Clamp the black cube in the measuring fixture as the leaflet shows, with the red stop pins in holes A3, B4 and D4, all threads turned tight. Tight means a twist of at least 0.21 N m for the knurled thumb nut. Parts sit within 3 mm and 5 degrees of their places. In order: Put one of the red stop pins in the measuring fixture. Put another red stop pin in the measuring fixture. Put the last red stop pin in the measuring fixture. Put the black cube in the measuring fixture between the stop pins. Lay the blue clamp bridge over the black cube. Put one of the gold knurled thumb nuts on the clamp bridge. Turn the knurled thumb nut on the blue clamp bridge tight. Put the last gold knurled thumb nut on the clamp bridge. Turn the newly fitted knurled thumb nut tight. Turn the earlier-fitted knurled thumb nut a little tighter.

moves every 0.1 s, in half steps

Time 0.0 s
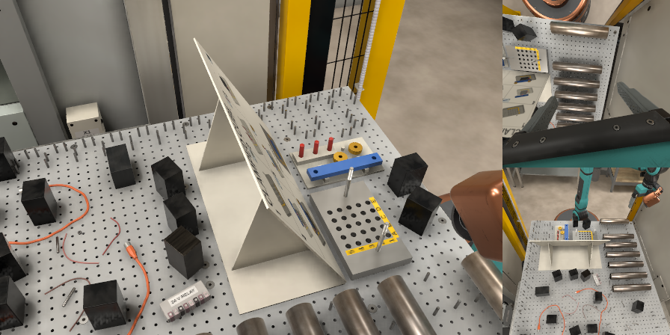C546 R569599312500600500558500418110

R500498503500500500460
R501504513500498500460
R495512531500494500460
R489528561500486500460
R480544589498480499460
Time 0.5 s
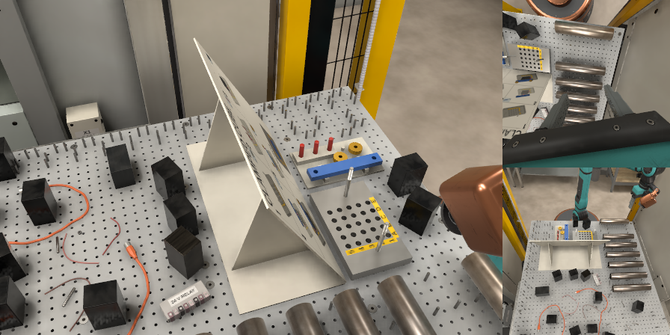C546 R568602317500600500562500421054

R474558611500476500460
R473562622500474500479
R473562625499472502500
R473562625499472501500
R473564624501472501500
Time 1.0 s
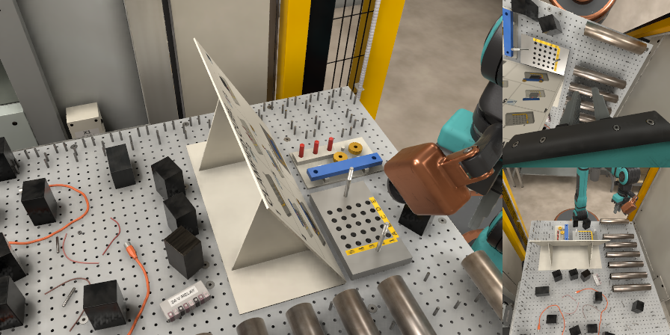C546 R562614339501600499574499433022

R471564623501472501500
R472564622501472502500
R472564625501472502500
R473564624501472502500
R471564624501472502500
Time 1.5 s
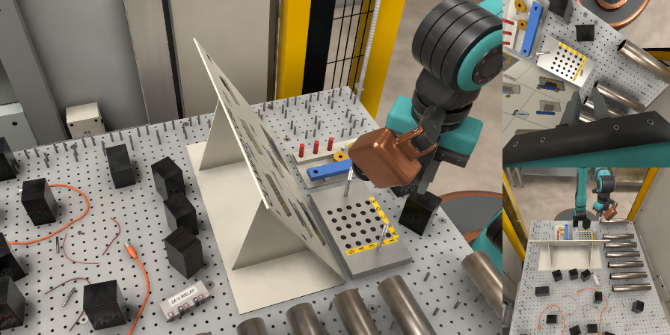C546 R556628365500600499586499449022

R471564624501472502500
R472564624501472502500
R472564625503472501500
R472564624503472501500
R471564623503472501500
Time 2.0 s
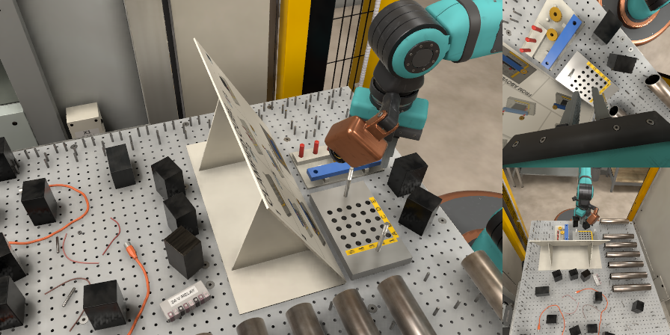C546 R550643393500600499595499470022

R473564624503472501500
R473564623502472501500
R472564625502472499500
R472564625502472500500
R471564623502474500500
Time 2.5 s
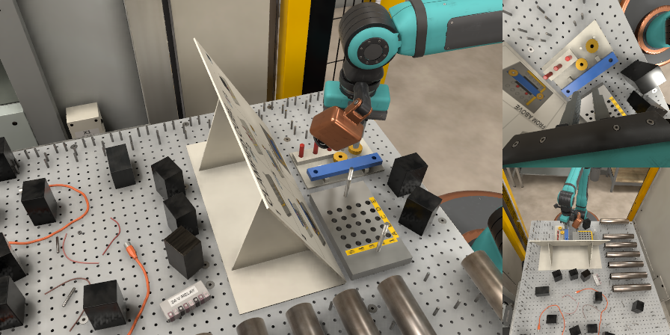C546 R544657418501600499599499489022

R476556608502476502500
R480544588502480502500
R487528559
R495512530502494500500
hold
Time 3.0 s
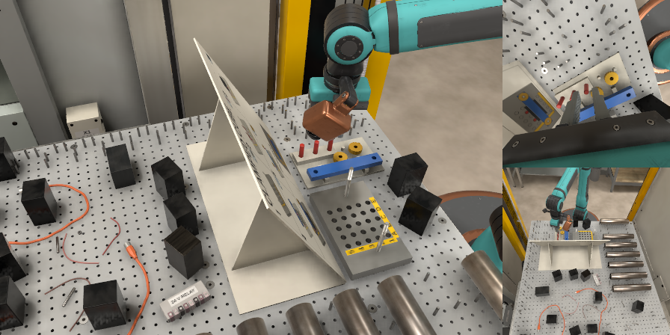C546 R540665433500600500600500500022

hold
hold
hold
R502498500
hold
hold
R502498500
hold
hold
R504496500
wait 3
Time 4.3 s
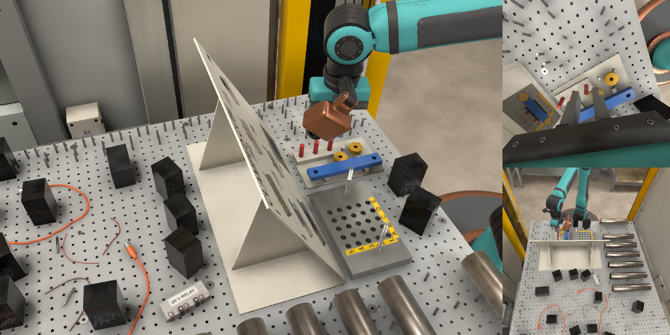C546 R540665433500600500600500500022

R502500498
R504510498
R504520498
R504528498
R504526500
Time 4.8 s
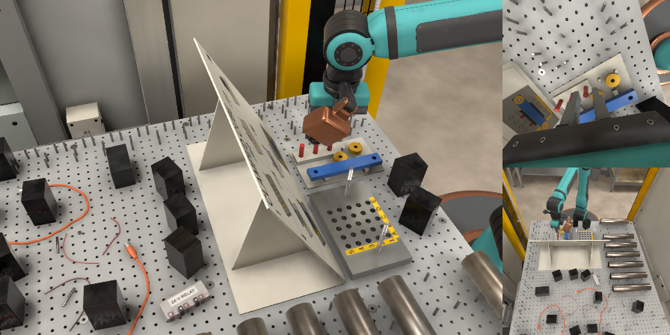C546 R540668433500600500600500500022

R504518500
hold
hold
hold
R502498498500498500478
hold
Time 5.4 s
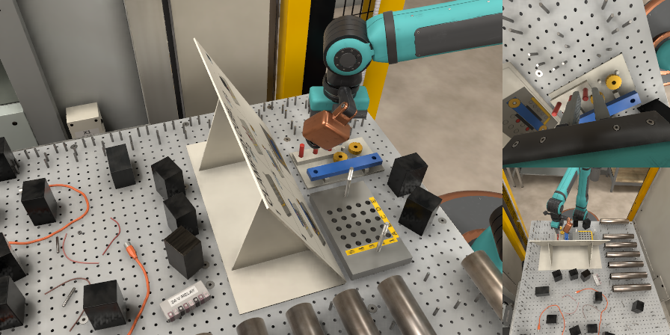C546 R541670433500600500600500501022

hold
hold
hold
hold
R502478500
R502456500
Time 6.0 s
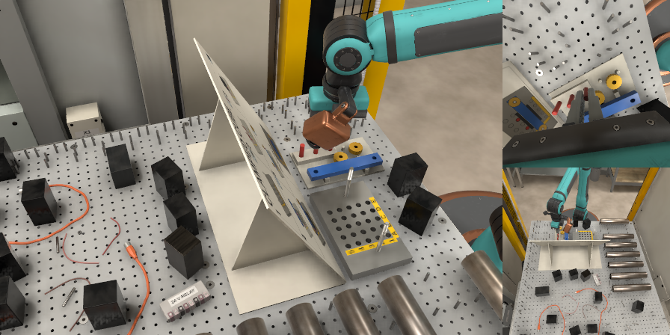C546 R540669433501600500600499501009

R504420498
R504394492500498500500
R506380474500496500500
R511380452500494500500
R516400422500494500500
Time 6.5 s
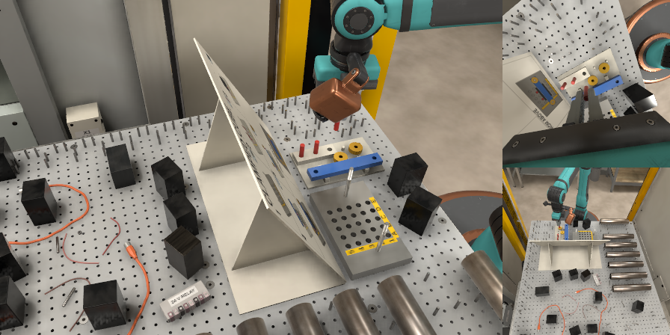C546 R541650429500600500600500503009

R519422399
R521454381498494500500
R522474373
R523490369498494500500
R525496367
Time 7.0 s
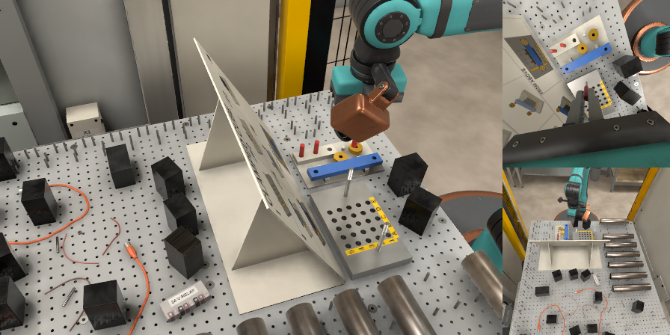C546 R545639403500600501600500507009

R525506367498496500500
R524518370498496500500
R522540377498494500500
R520564391498494500500
R516592417498494500500
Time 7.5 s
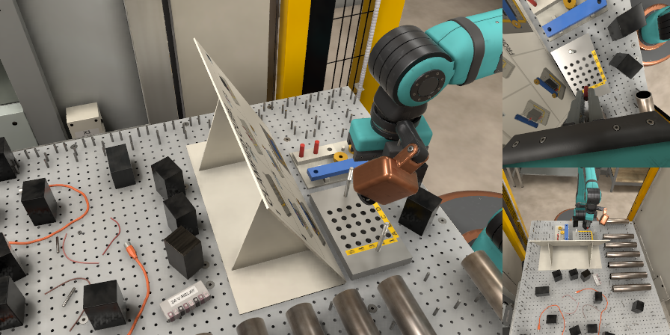C546 R549646378500600501599500511009

R512606443
R508600469498496502500
R504580486
R502546496
hold
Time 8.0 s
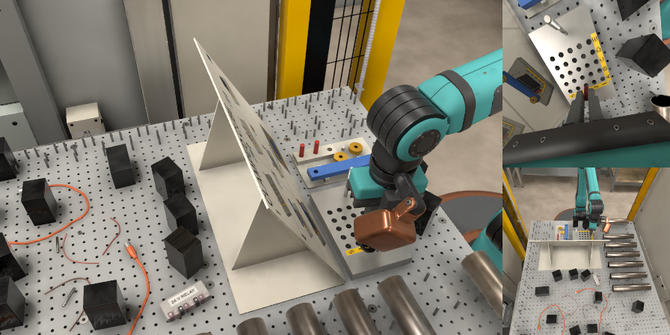C546 R550664372500600500599500513009

R502504500
hold
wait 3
R502502500
R502506502
R502514502
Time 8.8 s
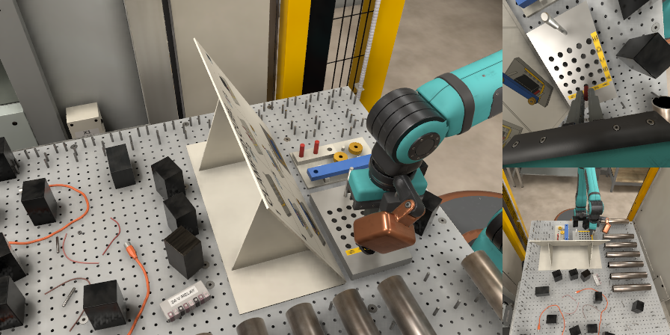C546 R550665372500600500599500513009

R502520502
R502524500
R502524500
R502516500
R502508500
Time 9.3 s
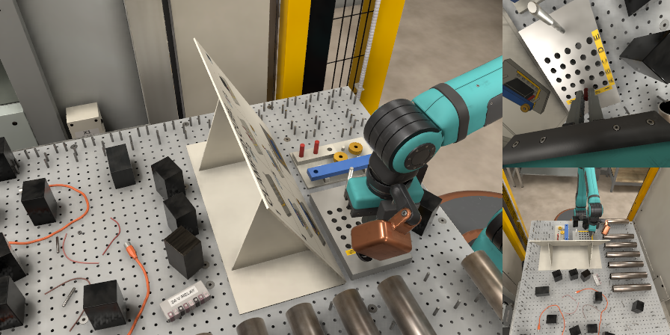C546 R550669372500600500599500513009

hold
hold
hold
R502498500500498500513
hold
hold
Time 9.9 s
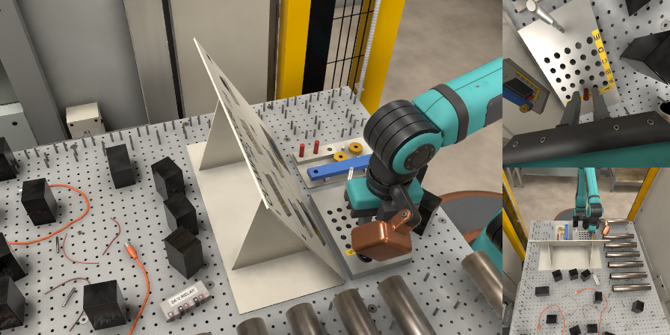C546 R550670372500600500599500513022

hold
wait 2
R502480500
R502460502
R499426510500498500500
R495402522500496500500
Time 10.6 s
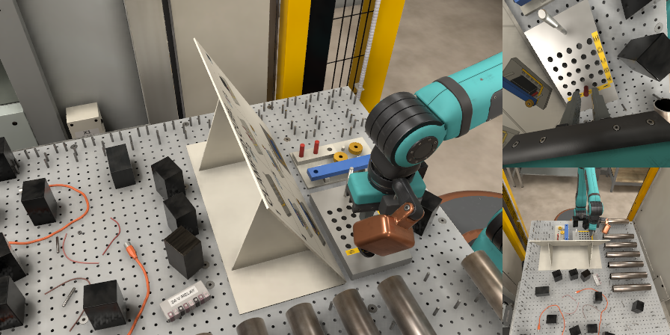C546 R550665373500600500599500514022

R487398549500492500500
R479412576500492500500
R470442603500492500500
R464468618500492500500
R461488625500492500500
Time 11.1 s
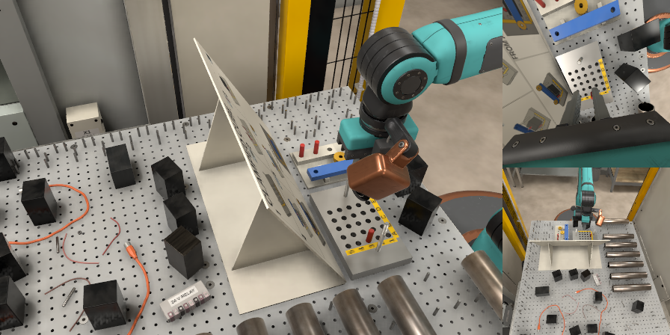C546 R546649388500600499598500519022

R462496627502492500500
R462500629502494500500
R461502629502494500500
R462510627502494500500
R464524621502492500500
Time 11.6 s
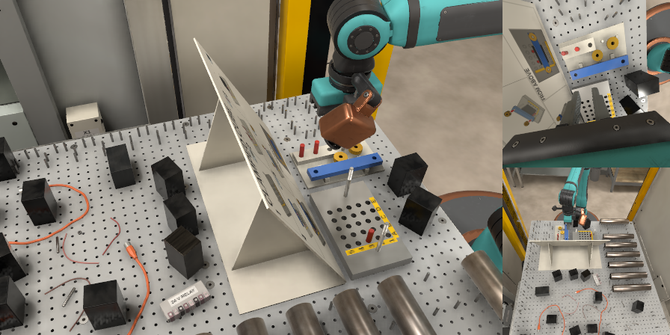C546 R538648411500600499597500524022

R469552604502492500500
R475576582502490500500
R486582552
R494570528502494501500
R501542511
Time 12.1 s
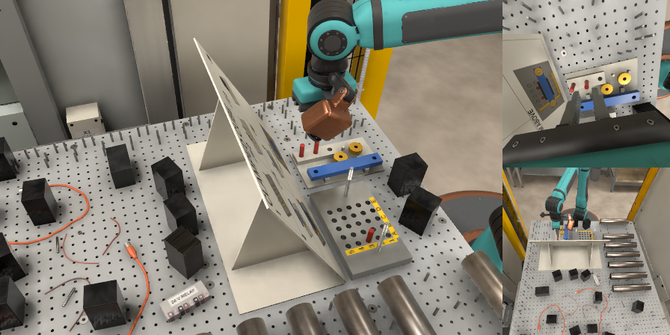C546 R532662430500600499596500529022

R503518503502498501500
hold
hold
R503498499
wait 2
R503510499
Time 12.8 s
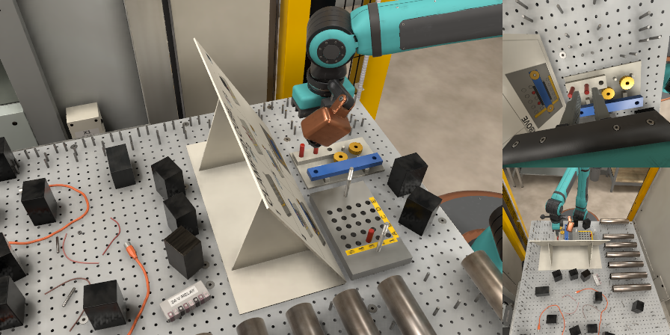C546 R532665430500600500595500530022

R504520499500502500500
R504528499
R504528499
hold
hold
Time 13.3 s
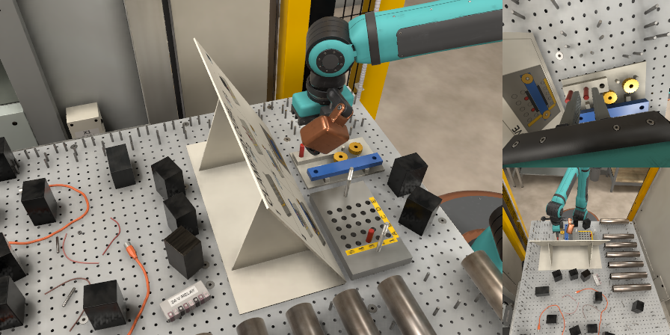C546 R532670430500600500596500529022

hold
R502498501500500500478
hold
hold
R502498499
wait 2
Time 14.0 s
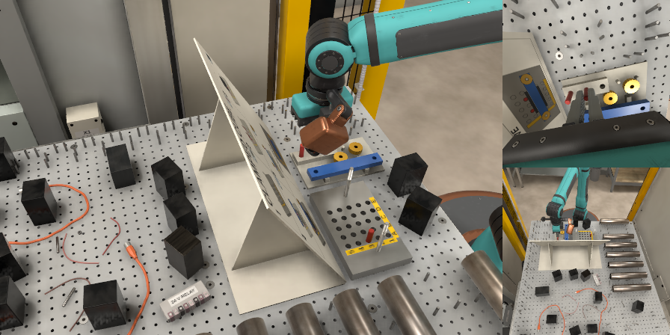C546 R532670430500600500596500529009

hold
R502478499
R503456497
R506420487
R509396471
R516398440
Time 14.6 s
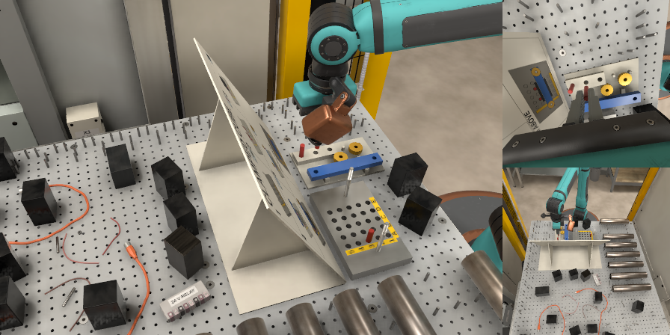C546 R533660428500600500596500529009

R522418408
R527452383
R530474369
R531490365
R532496363
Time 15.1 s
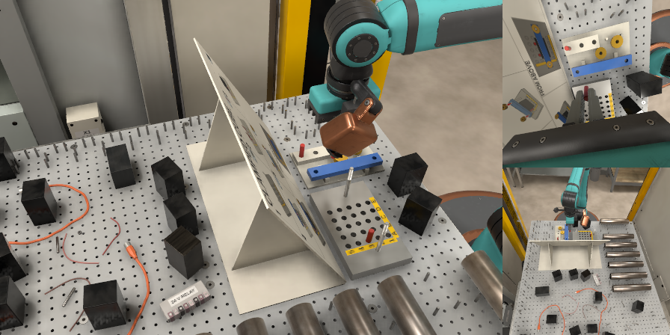C546 R537649406500600501596500529009

R532504363
R532512365
R529540381
R525568401
R516580436
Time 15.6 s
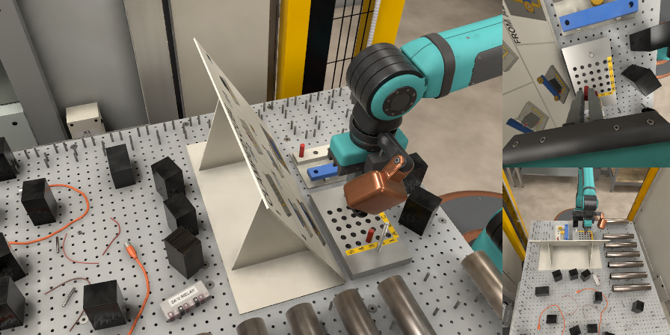C546 R543652382500600501596500529009

R509570465
R504544487
R503522497
hold
hold
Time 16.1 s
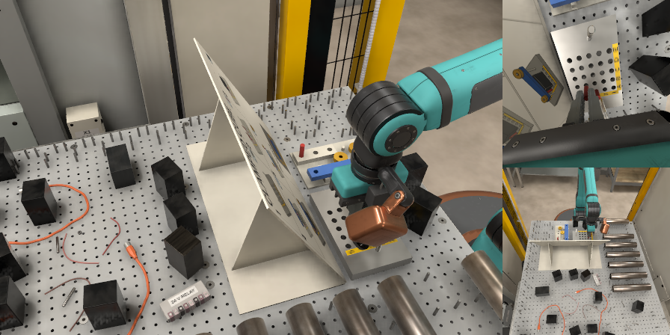C546 R544664375500600500596500529009

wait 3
R501502502
R501506502
R501514502
R501518502
R501524502
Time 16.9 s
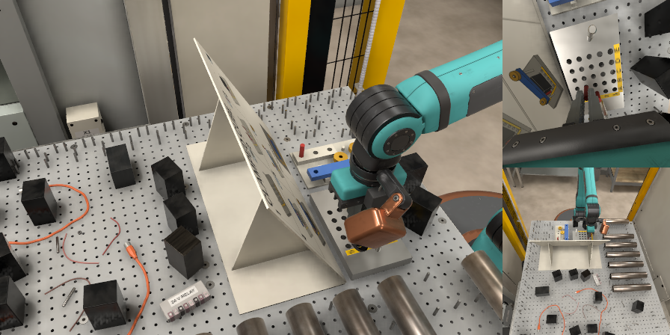C546 R544666376500600500596500529009

R502524501
R502516501
R502508501
hold
hold
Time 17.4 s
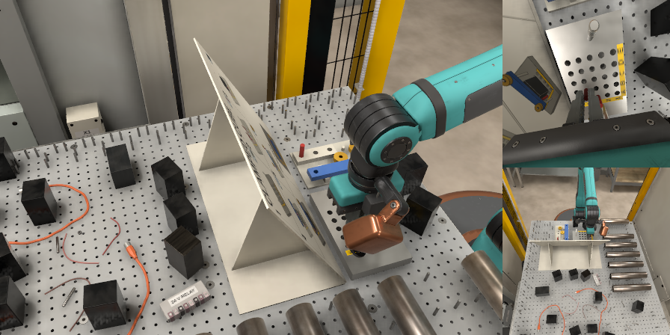C546 R544669376500600500596500529009

R502498501500498500513
hold
hold
hold
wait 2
R502478501
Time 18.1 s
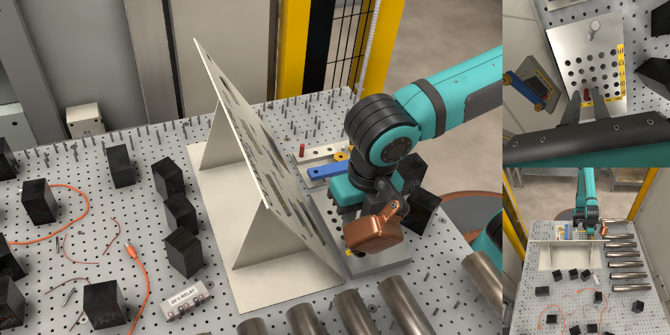C546 R544670376500600500595500530022

R501454503
R498418512
R491396529
R480398559
R468418588
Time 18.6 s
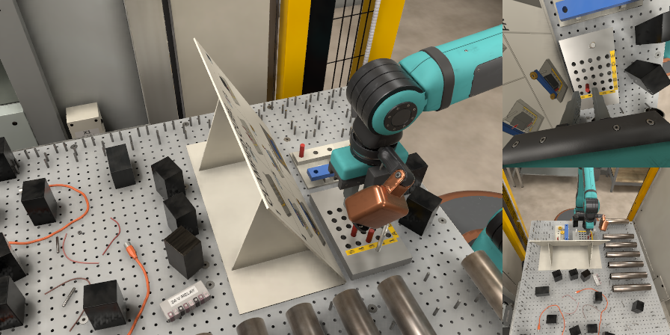C546 R543654380500600499595500530022

R458450613
R452476626
R451492631
R452500634
R453506634
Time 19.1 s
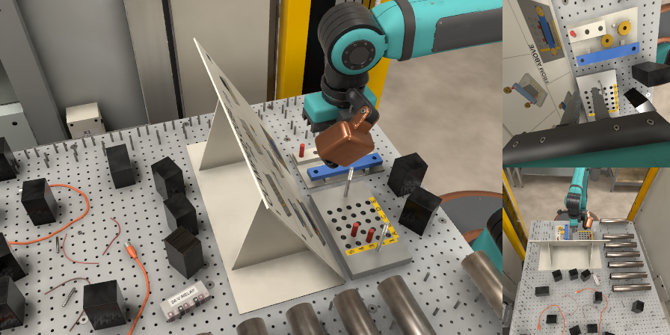C546 R533648404500600499595500530022

R454518630
R459548613
R468574593
R480584559
R490574533
